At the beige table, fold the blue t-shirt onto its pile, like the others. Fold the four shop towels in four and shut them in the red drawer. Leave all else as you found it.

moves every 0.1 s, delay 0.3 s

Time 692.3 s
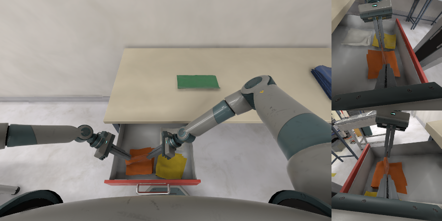C554 R479696306427565479499529596003e588592331 L454694303568570479500471404003e356588283 E500555

R503513516497501500500 L500513513
R503509512 L499510509498500501500
L499506505
hold
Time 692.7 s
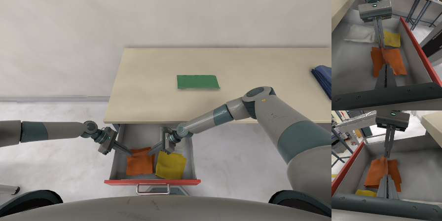C554 R479702312427564477499533594003e591600326 L454700310568569476500467406003e361592287 E500555

hold
hold
L499499499
hold
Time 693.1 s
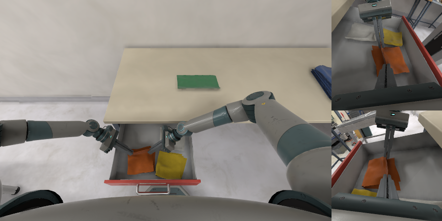C554 R479704314427564476500534594003e591604324 L454702312568569475500466406003e363595289 E500555

hold
R503500502499500500500 L500500500499500501500
R504500503498500500500 L500500501498500501500
R504500504 L501501502497500501500
R505500504497500500519 L502500502497500501519
hold
R503499502
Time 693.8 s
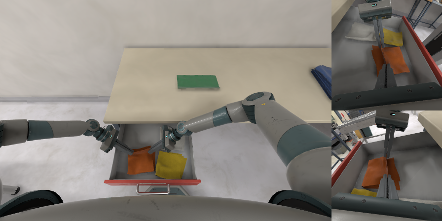C554 R479704315427564475499535593003e591604323 L454702312568569474501465406003e364595290 E500555

hold
hold
R503497502501500500500 L499497501501500500500
R505495504 L497495504
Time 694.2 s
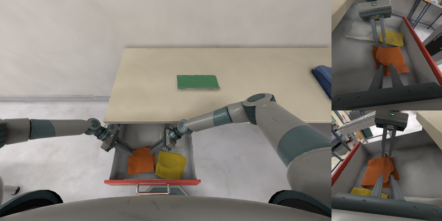C554 R480704316427563474499538593022e592605322 L455702313568568473501463407022e365595291 E500555

R510490508503500500503 L494490508503500500503
R514485510504500500504 L492484511504500500504
R518478511505500500500 L488477512505500500500
R521472510506500500500 L485471511506500500500
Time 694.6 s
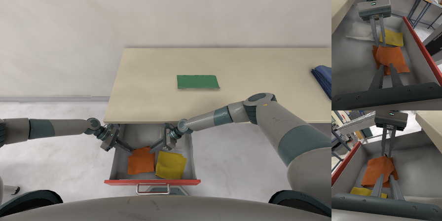C554 R481703317427563474500537593022e593605323 L454701313568569473501463407023e364595291 E500555

R523467509507500500500 L482467510507500500500
R524464506508500500503 L481464508508500500503
R524463506508500500500 L482464506508500500500
R523462505507500500500 L483464505508500500500
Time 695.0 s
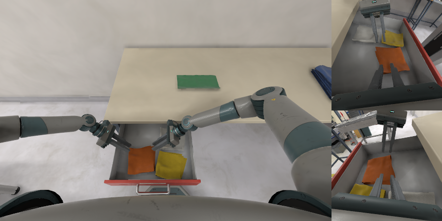C555 R486697320427565478500532595026e597599324 L450695317568570477501468405026e361591289 E500555

R523463505507499500500 L484465504507500500500e483475485
R523463504506499500505 L485465504506501500500
R523463504506499499500 L486466503505501500500
R523463504505500499500 L486466503505500500503
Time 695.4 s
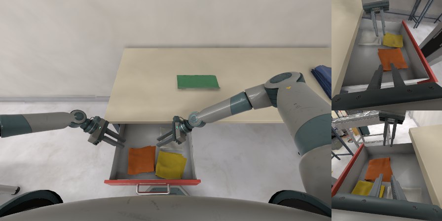C554 R493686323427567484500524597029e604585328 L444684319568572483501476403029e354583284 E500555

R523462504505500498500 L486467503505500500500
R523463503505500498504 L487467502505500500500
R523462503504499498500 L488468502505500500500
R522463502504499498500 L489469501504500500500
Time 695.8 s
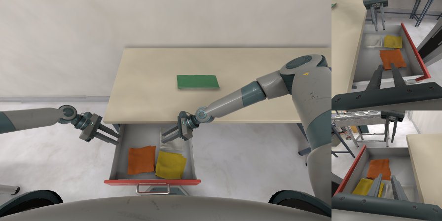C554 R500675324428568488500518598034e609571330 L440674321567573487501482402032e349575278 E500555

R521466502503499498500 L491471501504500499500
R518470501503499498500 L493475500
R514476501 L494481499
R510481500501500499503 L497485500501500500500
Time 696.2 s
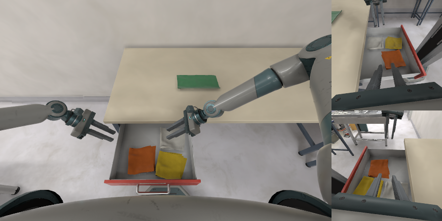C554 R507664326429570491500513599038e612557330 L436665322567573491501487401032e346569272 E500555

L498491500
R504494499
hold
hold
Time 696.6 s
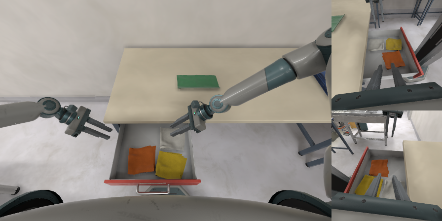C554 R511657326431571492500511599041e615547329 L434659322568573493501489401032e344566269 E500555

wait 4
R501499499
R502499499 L502499499
L503499499
hold
hold
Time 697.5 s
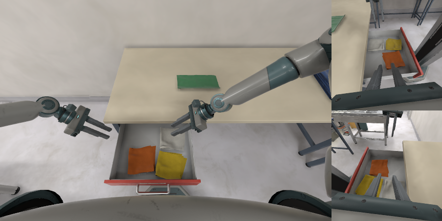C554 R511656326431572492500511599041e616545328 L433658322568573493501489401032e343566268 E500555

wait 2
R502498503501498499500 L502498498501502501500
R504495507502496497500 L503497496502504502504
R506491514503492495500 L505496493503508503500
R508488520503489493500 L506495491504511505504
